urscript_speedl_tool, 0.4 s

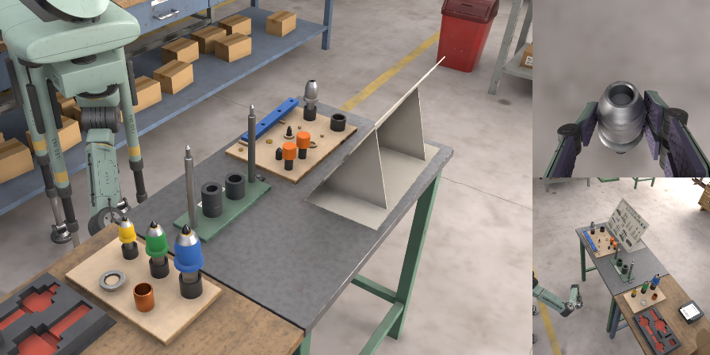R -230 1523 1364, -22 93 -29, -80 0 61, 48. Base. Camera 1633, 1 59 81, 100 -2 0

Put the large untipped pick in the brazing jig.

speedl(in_tool([-0.045, -0.010, -0.037, 0.16, 0.48, -0.29]), a=5)
rq_move(174)
set_base([0.000, 0.000, 0.000])
